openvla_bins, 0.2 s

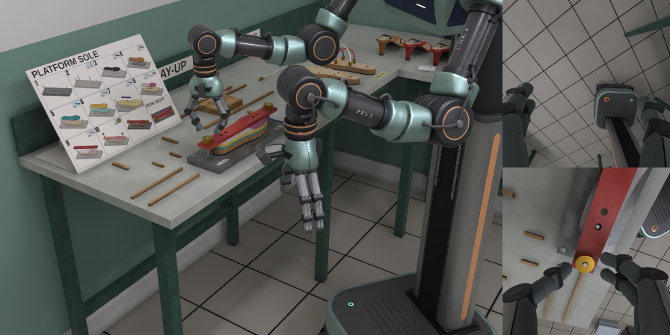R -115 -110 1637, 2 88 47, 97 9 -21, 35, tips 0 -27 145, 12 25 147, -12 26 147. L 90 71 1170, 2 88 47, -31 -44 84, 126, tips 0 75 145, 12 -74 147, -12 -74 147. Base. Camera 1584, -2 -88 -47

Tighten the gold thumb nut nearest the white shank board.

125 130 124 128 113 120 72 128 128 128 128 128 128 128 128 128 128 128 128 128 128 128 255 128 128 128 128 128 128 128 128 128 128 128 128
